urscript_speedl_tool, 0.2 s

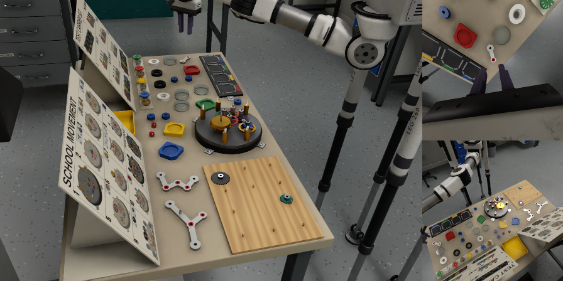R -76 572 1454, -1 100 0, -89 -1 46, 27. Base. Camera 702, 3 61 79, 100 -4 0

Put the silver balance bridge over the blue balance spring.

speedl(in_tool([-0.001, 0.000, 0.072, 0.00, 0.00, 0.00]), a=5)
rq_move(192)
set_base([0.000, 0.000, 0.00])
